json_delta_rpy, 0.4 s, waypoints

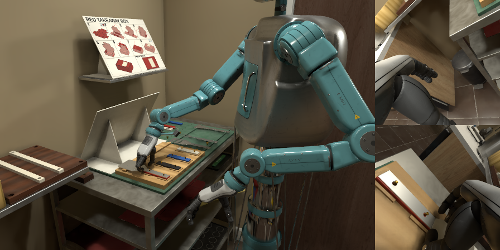R 507 20 905, 10 -5 -99, 49 87 0, 20, tips 17 22 106, 17 71 108, 7 43 74. L 270 330 904, 0 0 -100, -100 0 0, 96, tips 15 12 123, 21 -106 124, 4 -106 125. Base. Camera 347 1008 1432, -1 -95 -32, -100 1 0

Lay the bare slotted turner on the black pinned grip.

{"right": {"position": {"x": -32.8, "y": -54.7, "z": 40.9}, "rotation": {"roll": 0.4, "pitch": 0.8, "yaw": 0.0}, "thumb": {"thumb_x": -0.1, "thumb_y": 0.1, "thumb_z": -0.1}, "index": {"index_x": -0.3, "index_y": -0.1, "index_z": 0.0}, "middle": {"middle_x": 0.0, "middle_y": 0.2, "middle_z": -0.5}}, "left": {"position": {"x": -0.1, "y": -0.3, "z": 0.2}}, "base": {"forward": -0.1, "left": -0.2, "turn_left": 0.0}}
